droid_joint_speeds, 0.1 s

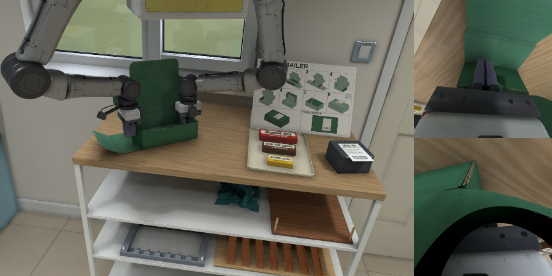R joints -2 21 -54 96 11 -78 44, 236 -98 24, 0 0 -100, 16 -99 0, 9. L joints -4 36 -64 112 11 -77 -14, 158 151 62, 0 0 -100, 99 17 0, 2. Torso joints 758. Base. Camera -960 308 659, 81 -34 -48, -35 -93 6

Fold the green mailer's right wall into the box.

[0.00, 0.00, 0.00, 0.00, 0.00, 0.00, 0.00, 0.99, 0.08, -0.31, -0.06, -0.12, -0.08, -0.18, 0.02, 1.00, 0.000, 0.000, 0.000, 0.00]
